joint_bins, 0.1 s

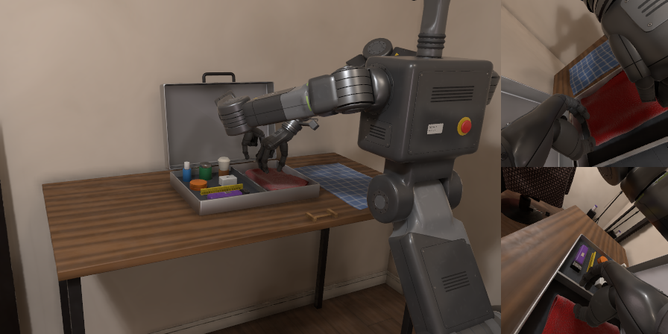R joints 103 -13 -131 77 -36 15 143, 393 215 102, 3 4 -100, 3 100 4, 34, tips 15 22 124, 23 71 125, 7 71 125, -10 41 66, -21 39 59. L joints 67 36 -67 61 104 -72 -69, 554 207 102, 0 0 -100, -10 100 0, 34, tips 15 -23 124, 24 -71 125, 6 -71 125, -10 -40 67, -21 -39 60. Torso joints 357. Base. Camera -864 927 560, 85 -43 -30, -44 -90 4

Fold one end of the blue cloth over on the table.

126 130 130 130 131 123 115 89 128 128 128 128 128 128 128 128 128 128 128 128 128 128 128 128 128 128 128 128 128 128 90 128 128 128 128 128 128 128 128 128 128 128 128 128 128 128 127 128 128 128
